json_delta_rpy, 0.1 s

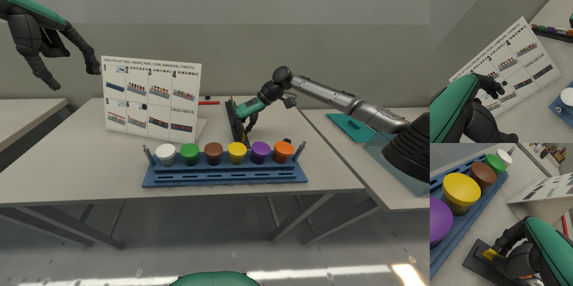R 588 -133 56, 0 0 -100, -4 100 0, 3, tips 15 37 125, 24 55 126, 6 56 126, -10 40 66, -22 39 60. L 479 270 309, 0 1 -100, -96 27 0, 70, tips 14 -4 124, 23 -89 125, 6 -89 125, -10 -40 66, -21 -39 60. Base. Head -2 34. Camera 160 -3 413, 72 -3 -69, -4 -100 1

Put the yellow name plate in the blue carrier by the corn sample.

{"right": {"position": {"x": 0.1, "y": 0.1, "z": 0.9}, "grip": 0.00}}
